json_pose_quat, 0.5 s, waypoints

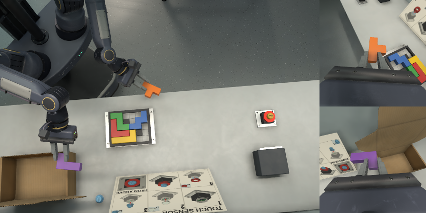R 560 -349 309, 40 -66 -63, -86 -52 0, 26. L 599 77 143, 73 15 -67, 20 -98 0, 26. Base. Camera 877 -195 1309, -14 19 -97, 81 59 0
{"right": {"position": [0.560, -0.349, 0.309], "rotation": [0.210, 0.786, -0.445, 0.373], "gripper": 0.026}, "left": {"position": [0.599, 0.077, 0.143], "rotation": [0.040, -0.908, -0.090, -0.406], "gripper": 0.026}, "base": [0.000, 0.000, 0.000]}

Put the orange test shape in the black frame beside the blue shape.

{"right": {"position": [0.560, -0.350, 0.309], "gripper": 0.000}, "left": {"position": [0.605, -0.021, 0.130], "rotation": [0.116, -0.875, -0.260, -0.391], "gripper": 0.001}}
